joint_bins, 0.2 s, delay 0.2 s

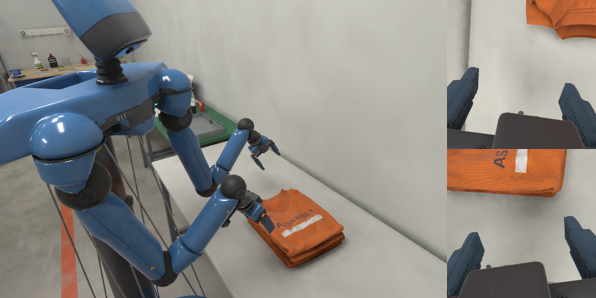R joints -42 14 125 10 -111 -13, 402 124 245, 24 43 -87, 87 -49 0, 94. L joints 61 10 126 18 -108 -97, 351 572 224, 47 24 -85, -60 -63 -50, 94. Torso joints 700. Base. Camera 561 -582 902, -32 83 -46, 94 34 -5

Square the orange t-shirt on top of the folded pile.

done
